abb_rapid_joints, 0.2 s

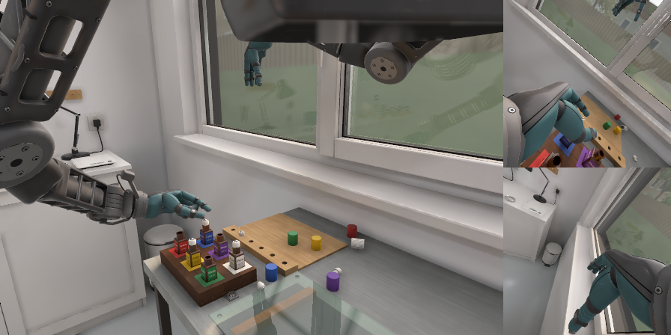R joints 58 8 -43 79 20 -90 39, 672 -45 420, 0 0 -100, 100 1 0, 96, tips 15 -12 123, 21 106 124, 4 106 125, -13 107 122. L joints 15 39 -43 65 135 -59 -37, 425 165 119, -43 -84 -34, -89 45 3, 17, tips 15 -25 125, 15 -69 126, 7 -45 70, -10 -40 64. Torso joints 492. Camera -325 234 432, 93 -25 -27, -26 -96 -3
T_ROB_R: MoveAbsJ [58.0,8.3,-42.7,79.1,20.3,-89.7,38.8], vmax, fine, tool0;
T_ROB_R: g_MoveTo 96.0;
T_ROB_R: Set_thumb [15.0,-12.0,123.1];
T_ROB_R: Set_index [21.1,105.7,124.2];
T_ROB_R: Set_middle [4.0,106.3,125.3];
T_ROB_R: Set_ring [-12.5,106.7,121.6];
T_ROB_L: MoveAbsJ [15.5,38.7,-43.5,65.3,134.8,-58.6,-37.3], vmax, fine, tool0;
T_ROB_L: g_MoveTo 16.6;
T_ROB_L: Set_thumb [14.8,-25.1,124.6];
T_ROB_L: Set_index [14.9,-68.5,125.5];
T_ROB_L: Set_middle [6.7,-44.8,70.1];
T_ROB_L: Set_ring [-10.2,-40.2,63.9];
Set_torso [491.6];

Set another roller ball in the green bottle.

T_ROB_R: MoveAbsJ [58.0,8.4,-42.7,79.3,20.3,-89.8,38.8], vmax, fine, tool0;
T_ROB_L: MoveAbsJ [18.5,47.3,-51.3,82.4,121.9,-50.9,-32.2], vmax, fine, tool0;
T_ROB_L: Set_thumb [14.9,-24.7,124.6];
T_ROB_L: Set_index [14.8,-68.4,125.5];
T_ROB_L: Set_middle [5.7,-44.8,72.1];
T_ROB_L: Set_ring [-10.2,-40.5,65.6];
